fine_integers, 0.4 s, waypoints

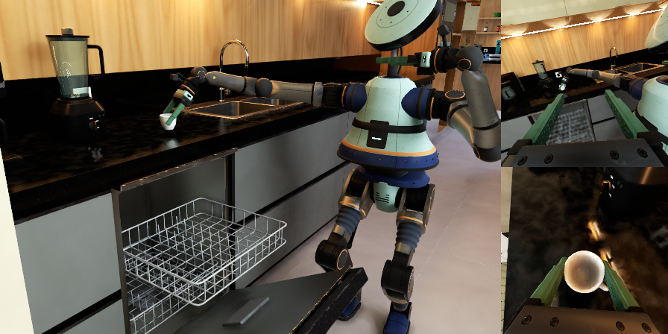R 546 -709 978, 62 -24 -75, -36 -93 0, 65. L 366 81 1225, -17 -98 -7, -98 17 -10, 80. Camera 1644 483 1288, -78 -55 -30, -58 81 1
54637,-70928,97771,27675,-5140,10562,6504,36602,8111,122455,10715,-14093,11287,8000

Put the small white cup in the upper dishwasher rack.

56527,-63477,99908,27366,-5799,10450,5834,36607,8128,122455,10716,-14090,11289,8000
